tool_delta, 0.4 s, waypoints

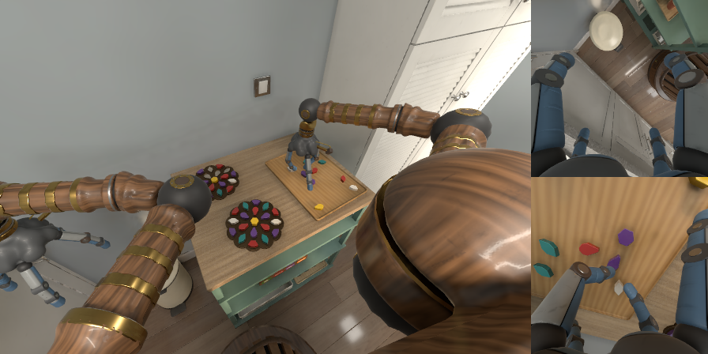R 160 651 688, 0 100 0, -99 0 -16, 29, tips 0 -24 179, 143 0 160, 0 24 179, -144 0 160. L -582 591 225, 0 100 0, 85 0 53, 195, tips 0 110 179, 110 0 179, 0 -110 179, -110 0 179. Base. Head -32 46. Camera 711, 0 72 69, 100 0 0

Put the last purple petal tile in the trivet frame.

R500477506501500511499i503500497m500500500r497500497 L500500500 B500500500
